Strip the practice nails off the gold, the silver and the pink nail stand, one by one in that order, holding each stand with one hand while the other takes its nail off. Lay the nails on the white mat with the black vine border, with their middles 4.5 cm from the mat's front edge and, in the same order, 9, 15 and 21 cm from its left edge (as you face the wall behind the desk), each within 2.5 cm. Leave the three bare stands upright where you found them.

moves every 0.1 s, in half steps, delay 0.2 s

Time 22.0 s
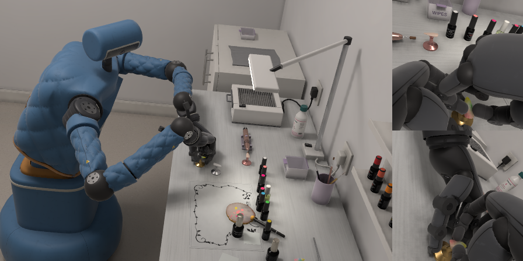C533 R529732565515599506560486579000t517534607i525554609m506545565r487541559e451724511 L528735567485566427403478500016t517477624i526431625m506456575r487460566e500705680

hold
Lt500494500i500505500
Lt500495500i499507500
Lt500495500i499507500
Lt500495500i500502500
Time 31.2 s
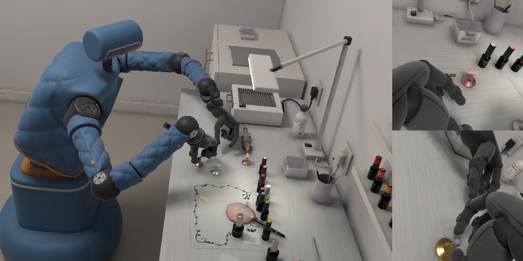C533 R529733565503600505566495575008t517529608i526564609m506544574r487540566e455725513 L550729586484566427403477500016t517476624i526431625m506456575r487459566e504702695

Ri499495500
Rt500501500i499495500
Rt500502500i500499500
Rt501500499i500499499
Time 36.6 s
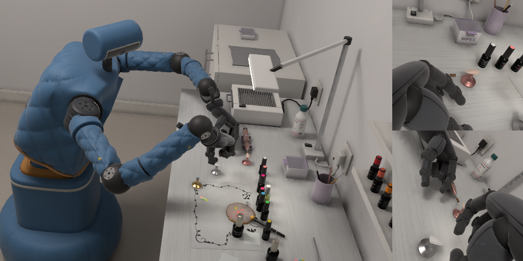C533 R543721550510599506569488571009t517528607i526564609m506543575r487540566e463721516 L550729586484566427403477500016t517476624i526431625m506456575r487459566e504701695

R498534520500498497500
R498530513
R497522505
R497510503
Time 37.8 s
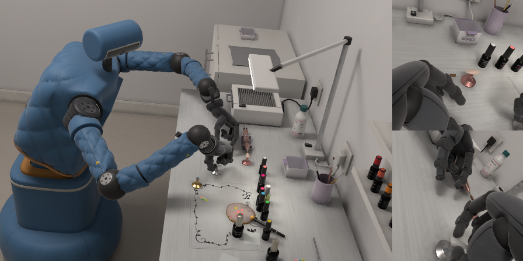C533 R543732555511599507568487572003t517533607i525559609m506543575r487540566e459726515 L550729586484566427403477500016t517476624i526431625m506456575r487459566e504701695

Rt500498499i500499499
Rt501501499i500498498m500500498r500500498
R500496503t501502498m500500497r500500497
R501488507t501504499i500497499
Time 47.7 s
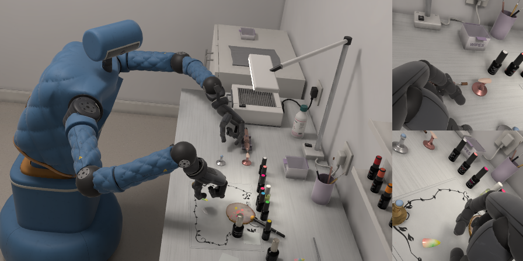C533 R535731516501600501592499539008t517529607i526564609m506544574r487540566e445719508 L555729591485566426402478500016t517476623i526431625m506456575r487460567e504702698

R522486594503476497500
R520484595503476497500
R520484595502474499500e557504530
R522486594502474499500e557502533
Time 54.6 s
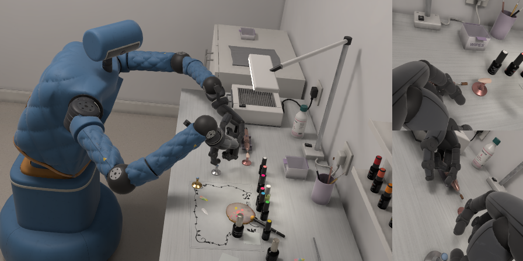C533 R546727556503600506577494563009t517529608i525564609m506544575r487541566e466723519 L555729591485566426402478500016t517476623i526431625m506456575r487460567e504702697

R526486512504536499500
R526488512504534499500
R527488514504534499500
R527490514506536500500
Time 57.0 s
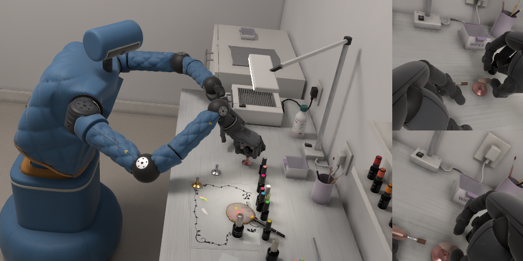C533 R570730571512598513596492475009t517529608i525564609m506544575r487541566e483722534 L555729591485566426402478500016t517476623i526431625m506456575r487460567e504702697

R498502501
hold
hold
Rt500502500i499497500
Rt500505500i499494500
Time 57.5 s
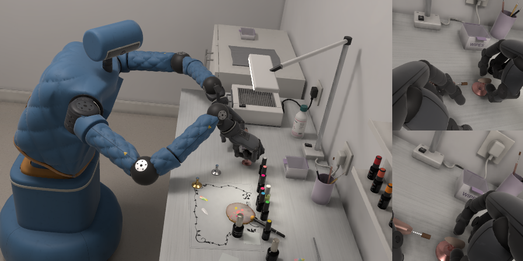C533 R570733571512598513596491475009t517529608i525564609m506544575r487541566e482724533 L555729591485566426402478500016t517476623i526431625m506456575r487460567e504702697

Rt500504500
Ri499494499
Rt500502500i499494499
Rt500498499i500499499
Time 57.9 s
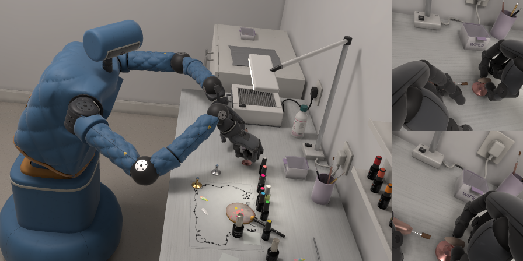C533 R570733571512598513596491475002t517532608i525559610m506544575r487541566e482724533 L555729591485566426402478500016t517476623i526431625m506456575r487460567e504702697

R497496503t501500499i500498499m500500499r500500499
Rt501502498i500498498m500500497r500500497
R497494503
R494488502499492498500t501504499i500496499m500500497r500500497
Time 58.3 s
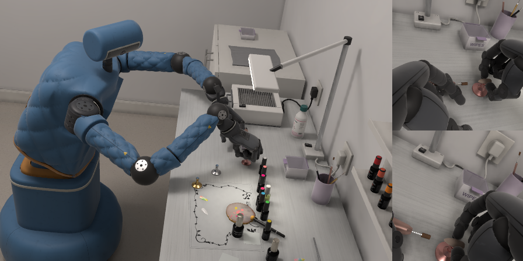C533 R570733571512598513596491475002t517531607i525556609m506544574r487541566e482724533 L555729591485566426402478500016t517476623i526431625m506456575r487460567e504702697

R491480502499482498500t500504499m500500497r500500497
R488482502500474500500m500500497
R485486504500468500500t500503500i500497499m500500497r500500497
R483490504500464500500m500500497
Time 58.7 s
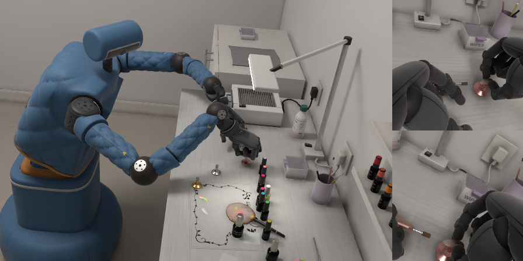C533 R569731571512598513598491481000t518534607i525554609m506544571r487541562e481724532 L555729591485566426402478500016t517476623i526431625m506456575r487460567e504702697

R483492504500464500500t501504499i500496498m500500497r500501498
R483494504500464500500m500500497r500501498
R483496504500464500500
R483496504500464500500
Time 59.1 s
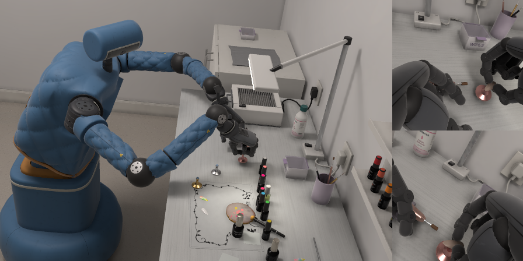C533 R566729572507598516599491510000t517534607i525554609m506544567r487541559e479724530 L555729591485566426402478500016t517476623i526431625m506456575r487460567e504702697

R483494504500464500500e500496500
R483494504500464500500
R483494504500464500500
R484498506501464502500
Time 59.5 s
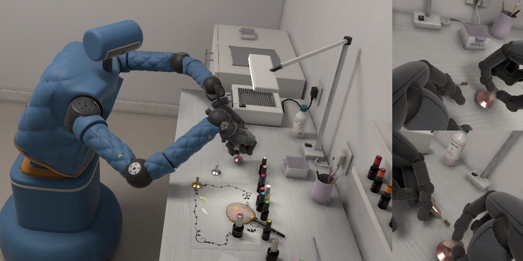C533 R562729572503598517592491537000t517534607i525554609m506544565r487542558e478724529 L555729591485566426402478500016t517476623i526431625m506456575r487460567e504702697

R484498506500466500500
R483498504500466500500
R481498505500464500500
R484498506500464500500
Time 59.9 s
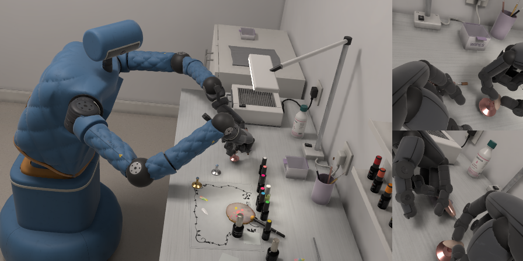C533 R559729573498598517579491560000t517534607i525554609m506544565r487542558e479724530 L555729591485566426402478500016t517476623i526431625m506456575r487460567e504702697

R484498506500464500500
R484500506500464500500
R484504506498466501500
R485508504498474501500
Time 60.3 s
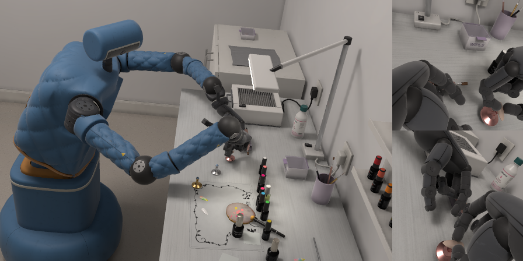C533 R555730574494598517560490580000t517534607i525554609m506544565r487542558e481723532 L555729591485566426402478500016t517476623i526431625m506456575r487460567e504702697

R490512503500482500500
R494508502
R496504501
hold
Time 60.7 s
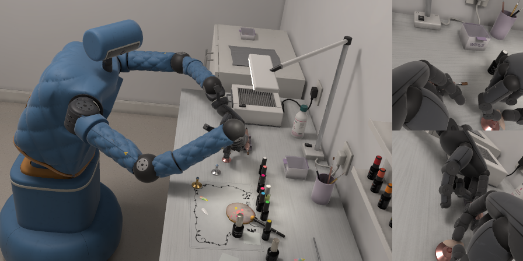C533 R553732574491598515545490589000t517534607i525555609m506544565r487542558e484723535 L555729591485566426402478500016t517476623i526431625m506456575r487460567e504702697

R497502500498500501500
hold
hold
L494506484
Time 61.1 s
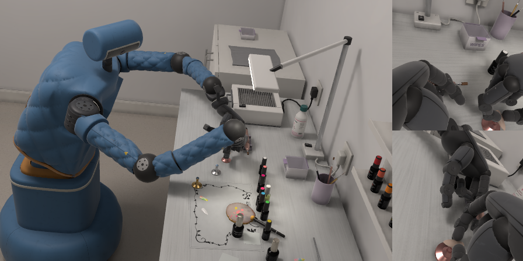C533 R553732574490598515544491589000t517535607i525555609m506544565r487542558e484723535 L555729591485566426402478500016t517476623i526431625m506456575r487460567e504702697

L490516467
L486520459501500502500
Rt500503500m500501500r500501500 L489518462
L490514467
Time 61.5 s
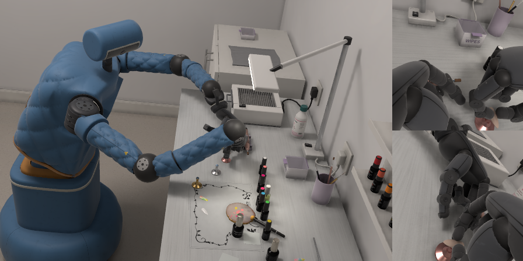C533 R553732574490598515544491589000t517535607i525555609m506544565r487542558e484723535 L554731586485566427403478500016t517476623i526431625m506456575r487460567e504703694

L491510471
L493504477
R498502501 L493502482
L495500491
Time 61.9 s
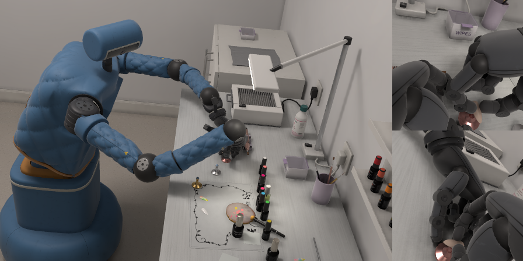C533 R553732574490598515544491589000t517535607i525555609m506545565r487542558e484723535 L552735579484567427403477500016t517476623i526431625m506456575r487460567e502706685

hold
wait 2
Lt500497500i500504500
hold
hold
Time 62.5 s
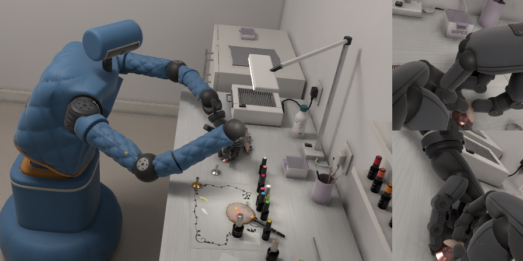C533 R553732574490598515544491589000t517535607i525555609m506545565r487542558e484723535 L552735577485567427403477500016t517476623i526431625m506456575r487460567e501706682

Lt500497500i500504500
Li500504500
Lt500497500i500504500
Lt500497500i500502500
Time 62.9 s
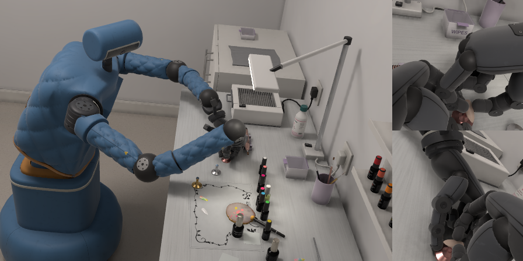C533 R553732574490598515544491589000t517535607i525555609m506545565r487542558e484723535 L552735577485567427403478500011t517473623i525435625m506456575r487460567e501706682

Lt500497500i500499500
Lt500497500
Lt500497500
Lt500497500
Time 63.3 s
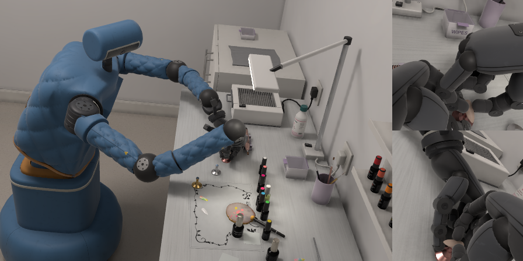C533 R553732574490598515544491589000t517535607i525555609m506545565r487542558e484723535 L552735577485567427403478500006t517470623i525437625m506456575r487460567e501706682

Lt500497500
Lt500497500
Lt500501500i500501500
Lt500497499i500505499m500500499r500500499
Lt500495498i499506498m500500497r500500497
Li499507498
Lm500500497r500500497
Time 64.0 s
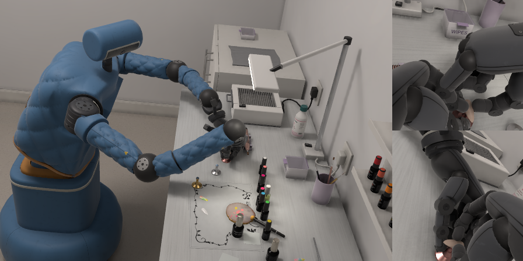C533 R553732574490598515544491589000t517535607i525555609m506545565r487542558e484723535 L552735577485567427403477500003t517466623i525436625m506456575r487460567e501706682

R498500501 Lm500500497r500500497
R498494501 Lm500500497r500500497
R498488501t500502500i500494497 Lm500500497r500500497
R498482501
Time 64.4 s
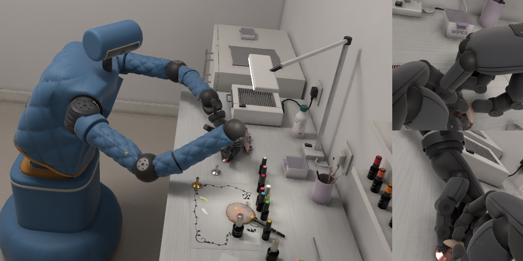C533 R553732574490598515544491589000t517535607i525555609m506545565r487542558e484723535 L552735576485567427403477500001t517464622i525437625m506456571r487460563e501706683

R497476503 Lm500500497r500499498
R497478503
R497478503
R498478501 Lm500499499r500499499
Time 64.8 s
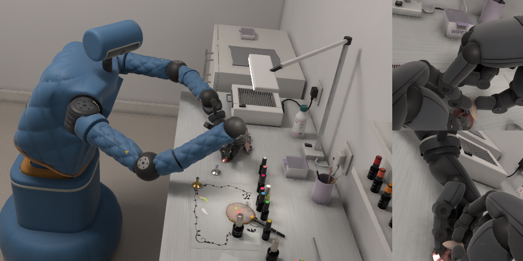C533 R553729574490598515545491589000t516534608i524553609m506545565r487542558e484721536 L552735576485566427403477500001t517464622i525438625m506456567r487459560e501706683

R498482501
hold
hold
hold
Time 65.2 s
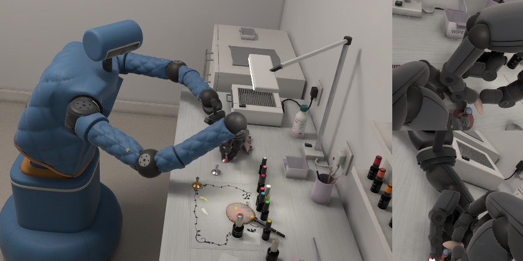C533 R553725574490598515544491589000t516534608i524553609m506545565r487542558e485719536 L552735576485566427403477500001t517464622i525438625m506455565r487458558e501706683

R491498476500504500500 Lt500498500i500504499
R485500448499508498500 Lt500503500i500500499m500501504r500501503
R480502430497518500500e466502460 Lt500510501i501495500m500501508r500501505
R478502424494526500500 Lt500511501i501493501m500501508r500501505
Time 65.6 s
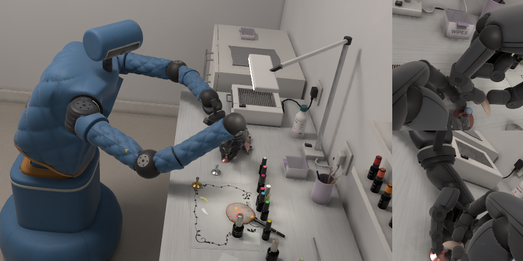C533 R552725570491598515546491588000t516534608i524553609m506545565r487542558e484719535 L552735577485566427403477500001t517464623i525438625m506455565r487458558e501706683

R478502422494532500500 Lt499511501m500500506
R478504422494534500500 Lt499505500i500497500r500500503
R480502423494534500500 Lr500500504
R478502424493534501500 L498498504r500500504
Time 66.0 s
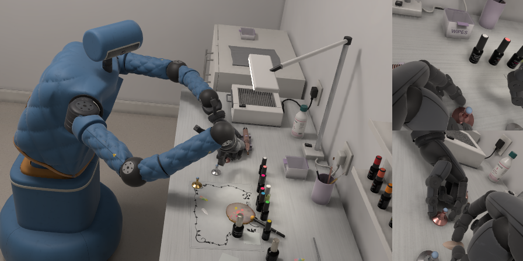C533 R548727553494599513563494577000t516534608i524553609m506545565r487542558e475720525 L552735577485567427403477500015t517476624i525431625m506456574r487459563e501706683

R478502424492536499500 L500496516r500500505e503498510
R478502422493536498500 L505492530r500500504
R478502422494534500500 L502482543
R480502423493534501500 L497472549
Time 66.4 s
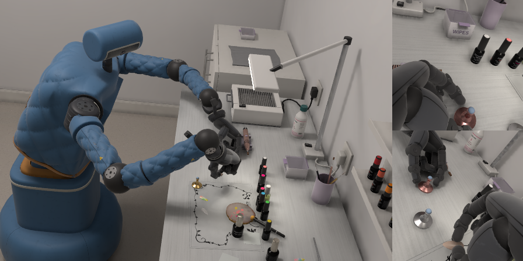C533 R544728538496599509580497560000t516534608i524553609m506545565r487542558e464720517 L552735577485567427403477500016t517476623i526431625m506456575r487460567e501705684

R478502424492536499500 L487458556r500500498
R478502424493536498500e460488481 L477448559r500500497
R478502422494534500500t501504498i500497498 L469440560
R480502423494534500500 L467440560e501470560
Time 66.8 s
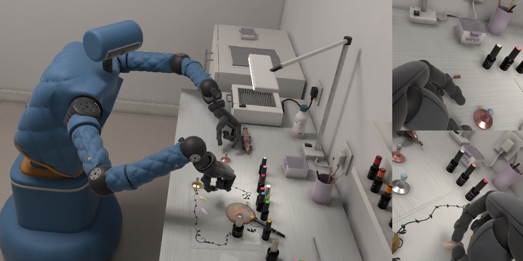C533 R540729518499600505594499534000t516534608i524553609m506545565r487542558e453719511 L551729589485566427403477499016t517476623i526431625m506456575r487460569e504703695

R481506427494530500500 L471448553e498474551
R480506430494524500500 L477456541e497482537
R483512436496514501500 L485474523e499492517
R485514445497506500500
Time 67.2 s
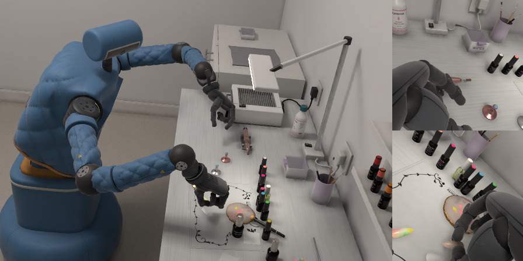C533 R536730503500600502599500513000t516534608i524553609m506545565r487542558e445717508 L546718600485566427403478499016t517476623i526431625m506456575r487460567e504696709

R488522458
R490524472
R493524485
R496520495
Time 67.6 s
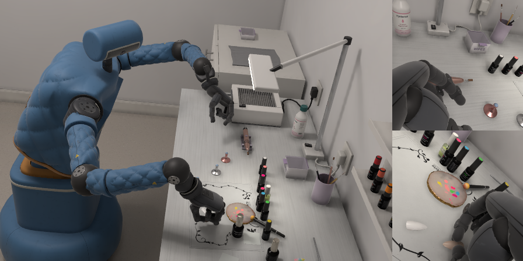C533 R533735490500600500600500506000t516534608i524553609m506545565r487542558e442717507 L544716603485566427403477500016t517476623i526431625m506456575r487460567e504694712

R498510501
hold
hold
Rt500502499i500498499
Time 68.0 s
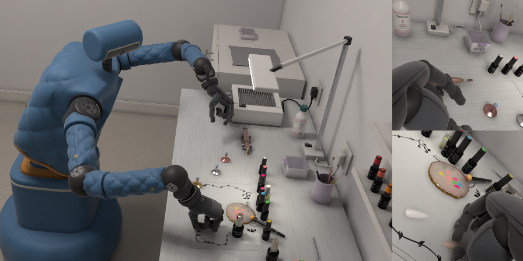C533 R532739488500600500600500506000t516534608i525553609m506545565r487542558e440717507 L544715603485566427403477500016t517476623i526431625m506456575r487460567e504694712

Rt500500501i500499500
Rt500499500i500501500
Rt500498500i500502500
Rt500497500i500503500
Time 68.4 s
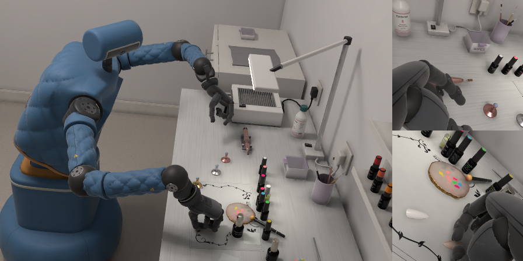C533 R532739488500600500600500506000t516534608i525553609m506545565r487542558e440717507 L544715602485566427403477500016t517476623i526431625m506456575r487460567e504694712

R497498503t500496500i500504500
Rt500491501i501511500m500499504r500499503
Rt501491502i501511500m500500506r500499505
Rt501492501i501510500m500500506r500499505
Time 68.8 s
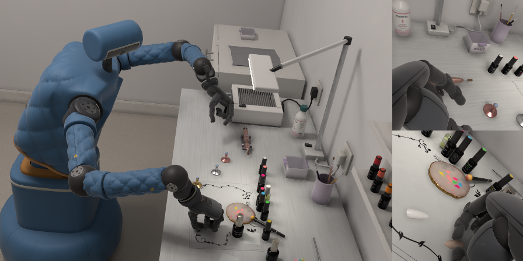C533 R532739488500600500600500506003t516531607i525557609m506545565r487542558e440717507 L544715602485566427403477500016t517476623i526431625m506456575r487460567e504694712

Rt501495500i500503500m500500505r500499505
Ri500498500m500499504r500499504
Rt501499499
Rt500503500m500500502
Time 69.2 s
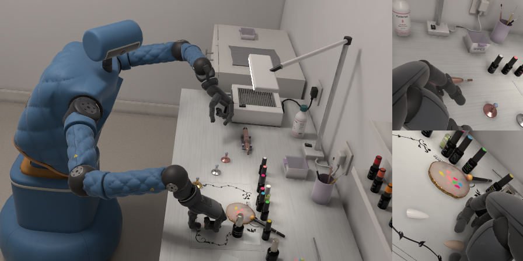C533 R532739488500600500600500506016t517523608i526567609m506544572r487541564e440717507 L544715602485566427403477500016t517476623i526431625m506456575r487460567e504694712

Rt500504500r500500501
R498490501t500504500
R500476506t500502500
R503466519t500501499i500497499m500500499r500500499
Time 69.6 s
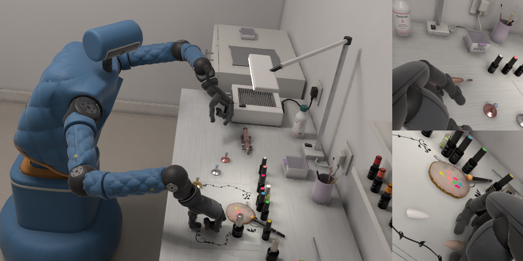C533 R532739488500600500600500506012t518525608i526564609m506544575r487540567e440717507 L544715602485566427403477500016t517476623i526431625m506456575r487460567e504694712

R505464537500496500500t500502499i500496498m500500497r500500497
R510468555502490499500t499500500i500499500m500500501r500499500
R515474571502482499500t500502500i500499500m500500499r500499500
R517480585502476499500t500501501i500503501m500500502r500500502
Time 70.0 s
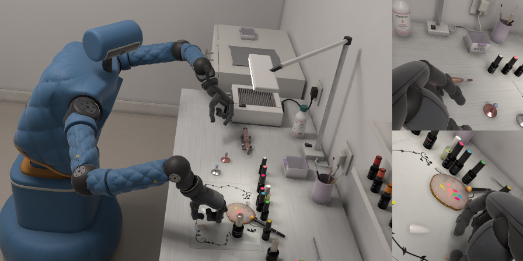C533 R534733493500600500600500508009t518528607i525561608m506544573r487540565e442717507 L544715602485566427403477500016t517476623i526431625m506456575r487460567e504694712

R520484593500472497500i500502501
R520486595500470497500m500500501e537506513
R522488597502470499500
R522488597502470499500
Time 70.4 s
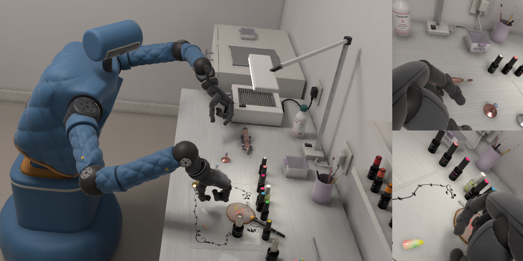C533 R538730512501600500596499527009t517528608i525564609m506544575r487540567e447718509 L544715602485566427403477500016t517476623i526431625m506456575r487460567e504694712

R522488597502470499500
R520488595502470499500
R520488595502470499500
R520488595503470497500
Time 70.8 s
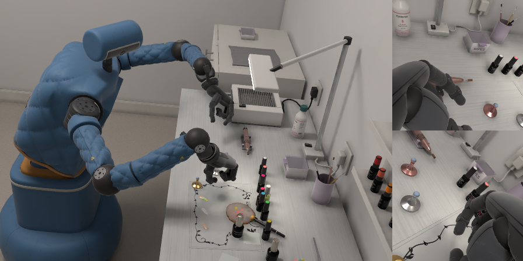C533 R543728530502600501589498545009t517529608i525564609m506544575r487540567e456720513 L544715602485566427403477500016t517476623i526431625m506456575r487460567e504694712

R520488595503470497500
R520488593502472499500e553498539
R519488588502474499500
R516488578502478499500
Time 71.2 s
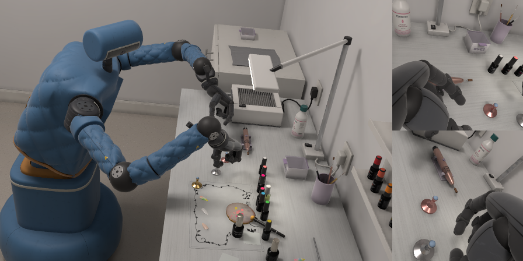C533 R548726553503600503575496566009t517529608i525564609m506544575r487540567e468721520 L544715602485566427403477500016t517476623i526431625m506456575r487460567e504694712

R513492565502486499500
R508494543500492500500
hold
R498496504
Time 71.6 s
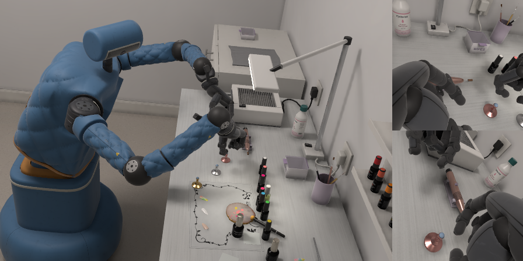C533 R552725568502600504565495576009t517529608i525564609m506544575r487540567e477720527 L544715603485566427403477500016t517476623i526431625m506456575r487460567e504694712

hold
hold
R498510513500500497500
R497522521
R497528518
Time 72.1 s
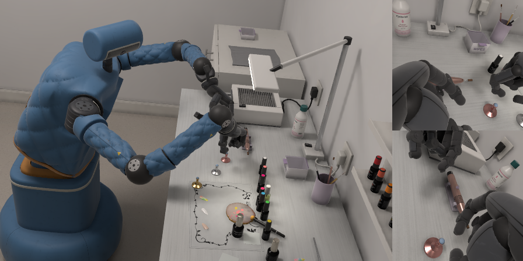C533 R552724570502600504564495577009t517529608i525564609m506544575r487540567e478720528 L544715602485566427403477500016t517476623i526431625m506456575r487460567e504694712

R496526514
R496522508
R498516504
R498508501
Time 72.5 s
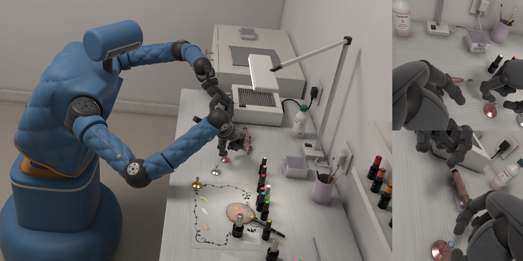C533 R552730573503600504564495577009t517529608i525564609m506544575r487540567e477724528 L544715603485566427403477500016t517476623i526431625m506456575r487460567e504694711

hold
hold
R497496503
Rt500503500i500497500
Rt500505500i500495500
